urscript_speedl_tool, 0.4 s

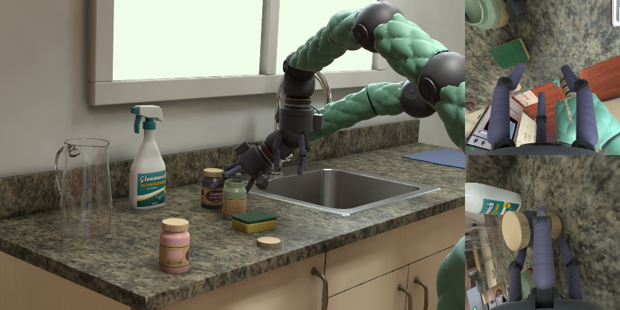R -12 461 2008, -76 65 4, 37 38 84, 69. L 165 362 1846, 0 100 0, 67 0 74, 68. Camera 511, 1 18 98, 100 -5 0

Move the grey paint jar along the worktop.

speedl(in_tool([0.000, -0.001, 0.000, -0.01, 0.00, -0.01]), a=5) # right
rq_move(107) # right
speedl(in_tool([0.000, -0.001, 0.000, 0.00, 0.00, 0.00]), a=5) # left
rq_move(84) # left
